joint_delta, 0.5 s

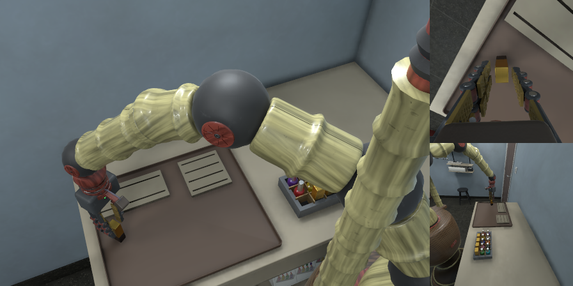R joints -68 36 25 72 0 47 10, 292 634 88, 0 0 -100, 84 -54 0, 35. Torso joints 254. Base. Camera -234 344 1011, 65 2 -76, -1 -100 -3

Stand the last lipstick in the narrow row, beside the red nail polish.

R500502501500500497500480
